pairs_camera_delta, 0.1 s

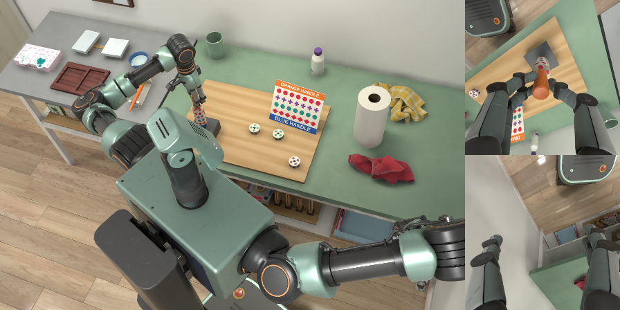R 447 310 1375, 12 55 83, -72 -53 45, 126, tips 0 -75 146, 12 74 147, -12 74 147. L -125 -189 1708, 12 54 83, -56 -66 51, 12, tips 0 15 145, 12 -16 146, -12 -12 146. Base. Camera 1516, -12 -55 -83

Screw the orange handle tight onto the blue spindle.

R: position x=+0 y=+0 z=+0 rotation rx=-0.1 ry=+0.0 rz=+0.0 | L: position x=+0 y=+1 z=+4 rotation rx=+3.1 ry=+15.3 rz=+23.8 grip=-12 thumb thumb_x=+0 thumb_y=-15 thumb_z=-7 index index_x=+0 index_y=+16 index_z=-7 middle middle_x=+0 middle_y=+9 middle_z=-3 | base forward=+0 left=+0 turn_left=+0.0
